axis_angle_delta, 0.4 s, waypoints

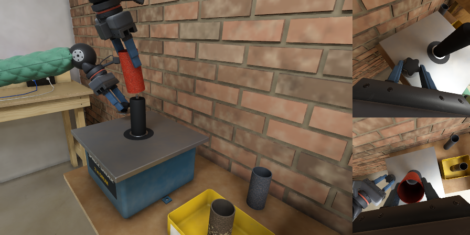R 733 182 396, 39 -4 -92, -12 -99 0, 52. L 783 313 227, 35 -51 -78, -83 -56 0, 43. Base. Camera 383 -299 460, 70 61 -36, 67 -74 3

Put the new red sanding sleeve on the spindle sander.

right position: 0.0 0.1 -1.7; rotation: 0.84 -0.01 0.54 0.1; gripper: 4.9
left position: 0.1 0.0 0.0; gripper: 3.4
base: 0.0 0.0 0.0
